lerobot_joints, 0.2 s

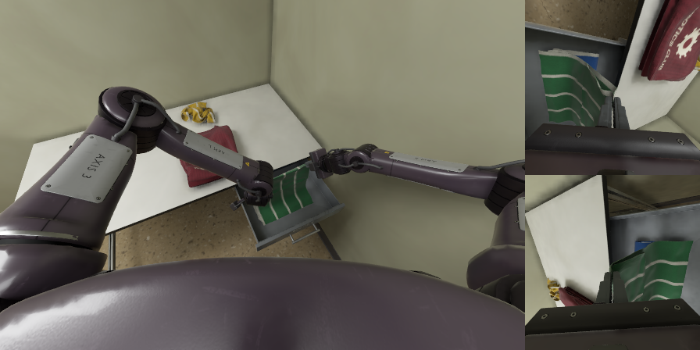R joints 71 54 -105 93 -22 -17 2, 584 -206 932, 54 26 -80, -72 -35 -60, 3. L joints 89 4 -128 100 -59 -42 126, 474 26 932, 58 5 -81, 70 48 53, 3. Torso joints 868. Base. Head 0 57. Camera 126 -2 1565, 54 0 -84, 0 -100 0
{"right_j1.pos": 71.3, "right_j2.pos": 54.1, "right_j3.pos": -105.1, "right_j4.pos": 93.5, "right_j5.pos": -22.4, "right_j6.pos": -17.3, "right_j7.pos": 1.7, "right_grip.pos": 3, "left_j1.pos": 89.3, "left_j2.pos": 4.5, "left_j3.pos": -128.1, "left_j4.pos": 99.7, "left_j5.pos": -58.8, "left_j6.pos": -41.9, "left_j7.pos": 125.7, "left_grip.pos": 3, "t1.pos": 868.2, "forward.pos": 0.0, "left.pos": 0.0, "turn_left.pos": 0.0, "pan.pos": 0.1, "tilt.pos": 57.4}

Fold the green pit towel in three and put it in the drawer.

{"right_j1.pos": 70.9, "right_j2.pos": 51.4, "right_j3.pos": -105.1, "right_j4.pos": 90.2, "right_j5.pos": -22.7, "right_j6.pos": -16.6, "right_j7.pos": 1.9, "right_grip.pos": 5, "left_j1.pos": 87.6, "left_j2.pos": 5.9, "left_j3.pos": -127.6, "left_j4.pos": 97.3, "left_j5.pos": -57.1, "left_j6.pos": -41.9, "left_j7.pos": 121.5, "left_grip.pos": 5, "t1.pos": 868.7, "forward.pos": 0.0, "left.pos": 0.0, "turn_left.pos": 0.0, "pan.pos": 0.1, "tilt.pos": 57.3}
